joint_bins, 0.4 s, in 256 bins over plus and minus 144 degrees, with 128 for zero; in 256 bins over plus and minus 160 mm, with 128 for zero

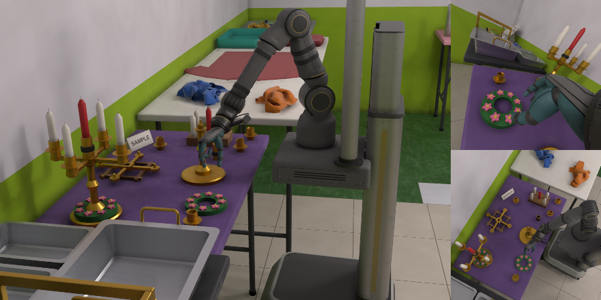R joints -22 11 14 132 110 28 -108, 327 335 829, -17 41 -90, 65 73 21, 25, tips 12 13 104, 13 65 105, 5 37 63. Torso joints 427. Camera -139 1783 1460, 26 -90 -36, -96 -27 -4

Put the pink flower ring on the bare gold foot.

124 138 127 127 142 133 111 80 128 128 128 128 128 128 128 128 128 128
